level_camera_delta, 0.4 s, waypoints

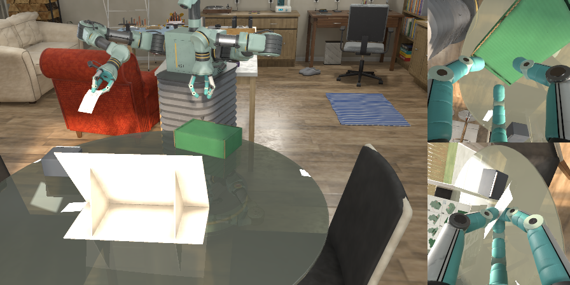R -531 532 1732, -39 53 -75, 24 85 47, 0, tips 0 -8 146, 5 4 146, -6 4 146. L -52 541 1700, 0 100 0, 71 0 -71, 44, tips 0 30 147, 26 -15 147, -26 -15 146. Base. Camera 762, -1 41 91, 100 2 0

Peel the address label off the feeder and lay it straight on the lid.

R497502500500500500500t500509495i488493493m512493493 L497500500500499500501i501500499m500500500 B496509499
